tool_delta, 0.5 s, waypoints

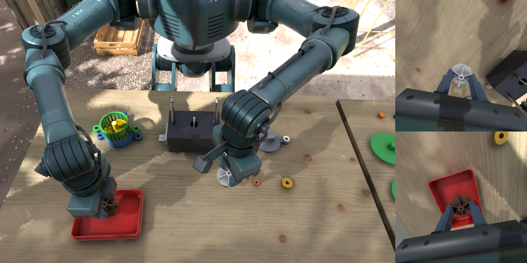R -199 574 205, -1 100 0, 2 0 100, 38. L 82 523 261, 0 100 0, -42 0 91, 38. Base. Camera 640, 2 81 58, 100 -2 0

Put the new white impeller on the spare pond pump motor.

R500500506500500500498 L502618444500500494498
